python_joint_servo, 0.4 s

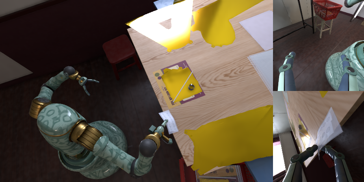R joints 8 59 76 122 -103 99 4, 343 -451 790, 81 -9 -57, -57 7 -82, 0, tips 0 -6 95, 0 5 95. L joints 48 47 -24 133 -81 73 -124, 359 48 650, -5 -84 -54, -100 6 -1, 83, tips 0 50 96, 0 -49 97. Torso joints 23. Camera 204 -482 1521, 27 29 -92, 47 -87 -13
right.servo_j([0.136, 1.022, 1.322, 2.127, -1.792, 1.736, 0.073])
right.gripper.move(0.000)
right.move_thumb(0.000, -0.006, 0.095)
right.move_index(0.000, 0.005, 0.095)
left.servo_j([0.842, 0.824, -0.412, 2.319, -1.408, 1.281, -2.164])
left.gripper.move(0.083)
left.move_thumb(0.000, 0.050, 0.096)
left.move_index(0.000, -0.049, 0.097)
torso.move(0.023)

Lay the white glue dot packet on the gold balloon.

right.servo_j([0.171, 1.187, 1.336, 2.016, -1.740, 1.771, 0.120])
right.move_thumb(0.000, -0.002, 0.093)
right.move_index(0.000, -0.001, 0.093)
